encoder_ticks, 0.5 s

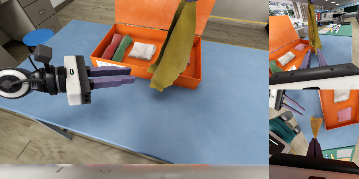R joints 144 0 -133 58 -29 115 -11, 420 -111 375, -23 -26 -94, 75 -67 0, 2. L joints 107 63 -126 136 -56 -4 -43, 394 18 177, 34 -89 -29, -94 -35 0, 25. Torso joints 302. Base. Head 0 55. Camera 142 0 460, 57 0 -82, 0 -100 0
3691,2043,536,2702,1720,3360,1928,2,3261,2764,612,3594,1408,1998,1555,25,302,0,0,2048,2047,2673

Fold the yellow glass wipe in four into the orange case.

3691,2043,535,2702,1721,3361,1929,0,3365,2607,541,3540,1511,1940,1571,22,302,0,0,2048,2048,2673
